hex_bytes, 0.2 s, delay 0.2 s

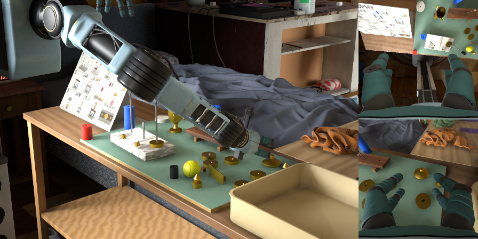R 219 558 1423, 46 50 73, 84 0 -54, 59, tips 19 -38 131, 19 38 131, -19 38 131, -19 -38 132. L -217 211 1793, 0 100 0, 70 0 -72, 112, tips 19 66 131, 19 -66 131, -19 -66 131, -19 66 131. Base. Camera 654, 0 31 95, 100 0 0

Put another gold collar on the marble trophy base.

7F1800807800800800789800800800800800800800800800800800800800800800800800800000800800800800800800800800800800800800800800800
